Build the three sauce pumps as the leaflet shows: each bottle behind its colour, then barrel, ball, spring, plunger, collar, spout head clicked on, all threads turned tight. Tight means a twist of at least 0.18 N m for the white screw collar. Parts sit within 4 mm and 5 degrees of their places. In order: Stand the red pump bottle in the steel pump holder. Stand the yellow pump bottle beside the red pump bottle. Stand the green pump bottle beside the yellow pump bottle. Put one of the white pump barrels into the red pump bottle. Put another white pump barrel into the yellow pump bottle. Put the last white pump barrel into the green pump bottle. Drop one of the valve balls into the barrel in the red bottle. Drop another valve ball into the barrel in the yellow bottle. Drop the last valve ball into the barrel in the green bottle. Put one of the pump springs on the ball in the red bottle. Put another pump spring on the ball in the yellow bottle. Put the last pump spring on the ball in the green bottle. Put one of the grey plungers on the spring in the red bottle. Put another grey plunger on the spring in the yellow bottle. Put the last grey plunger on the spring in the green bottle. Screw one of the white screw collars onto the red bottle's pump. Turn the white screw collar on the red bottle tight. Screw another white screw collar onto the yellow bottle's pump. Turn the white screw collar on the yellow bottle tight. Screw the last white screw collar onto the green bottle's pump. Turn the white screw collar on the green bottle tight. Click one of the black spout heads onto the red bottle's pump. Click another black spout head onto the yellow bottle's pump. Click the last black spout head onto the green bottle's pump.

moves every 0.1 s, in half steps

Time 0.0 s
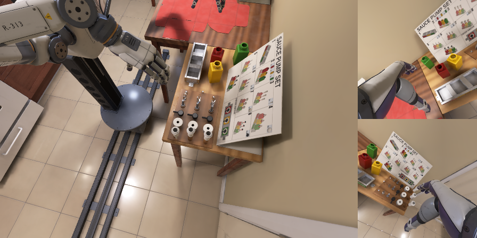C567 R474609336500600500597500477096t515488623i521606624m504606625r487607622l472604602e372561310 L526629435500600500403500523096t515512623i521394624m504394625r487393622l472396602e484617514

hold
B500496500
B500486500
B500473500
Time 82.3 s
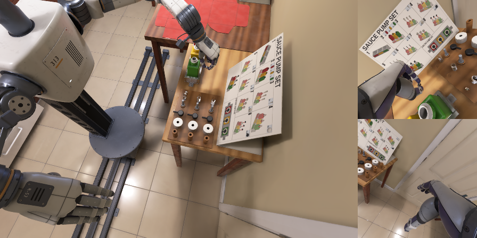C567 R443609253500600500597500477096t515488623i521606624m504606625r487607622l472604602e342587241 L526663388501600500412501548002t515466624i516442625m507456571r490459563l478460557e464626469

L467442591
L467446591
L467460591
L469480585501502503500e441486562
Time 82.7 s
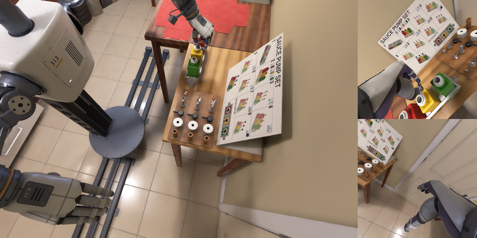C567 R443609253500600500597500477096t515488623i521606624m504606625r487607622l472604602e342587241 L520654404501600500412501548002t515466624i516442625m507456571r490459563l478460557e453622483

L478498564
L488510537
L494512513
hold
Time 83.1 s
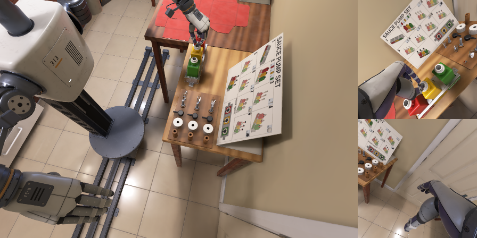C567 R443609253500600500597500477096t515488623i521606624m504606625r487607622l472604602e342586241 L517655413500600500412500548002t515466624i516442625m507456571r490459563l478460557e447621490

hold
hold
hold
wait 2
L500506500
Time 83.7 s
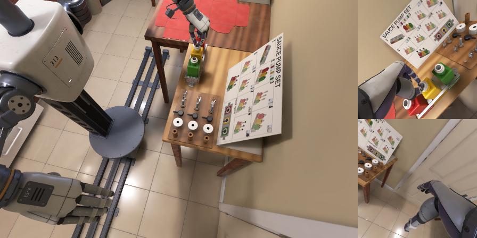C567 R443609253500600500597500477096t515488623i521606624m504606625r487607622l472604602e343586241 L517655413499600500412499548002t515466624i516442625m507456571r490459563l478460557e447621490

L500510500
L500512500
L500510500
hold
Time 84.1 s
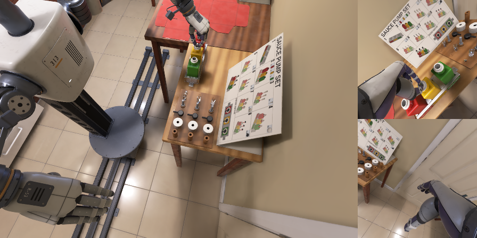C567 R443609253500600500597500477096t515488623i521606624m504606625r487607622l472604602e343586241 L517657413499600500412499548002t515466624i516442625m507456571r490459563l478460557e446622490

L500502500
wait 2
Lt500499500i500501500
L500498500t501500500i500501500
Lt500502500i500498500
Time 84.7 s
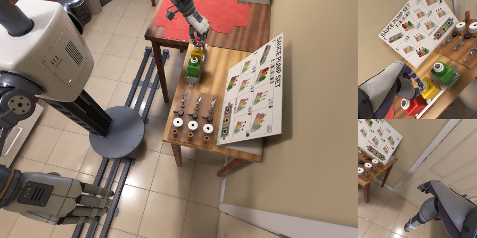C567 R443609253500600500597500477096t515488623i521606624m504606625r487607622l472604602e343586241 L517657413499600500412499548003t515467624i516441625m507456571r490459563l478460557e446622490

L500496500t500504500i500496500
L500484500t500504500i500495500
L499472497t500503500i499495500m500500501r500500501l500500501
L496466483m500500502r500500502
